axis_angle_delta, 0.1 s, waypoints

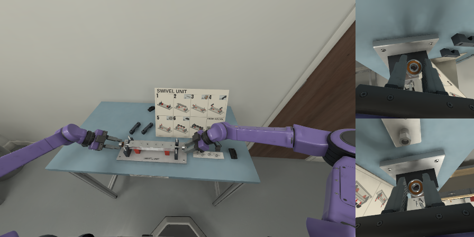R 468 -44 921, 3 68 -73, -100 5 0, 31. L 487 333 922, 22 -68 -69, 94 -5 34, 31. Base. Camera 132 1 1481, 71 1 -71, 1 -100 0

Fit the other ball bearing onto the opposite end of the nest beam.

right position: 0.1 1.3 0.0; rotation: 0.51 -0.32 0.80 0.4; gripper: 0.0
left position: -0.2 -1.3 0.2; rotation: 0.16 0.18 -0.97 0.2; gripper: 0.0
base: 0.0 0.0 0.0
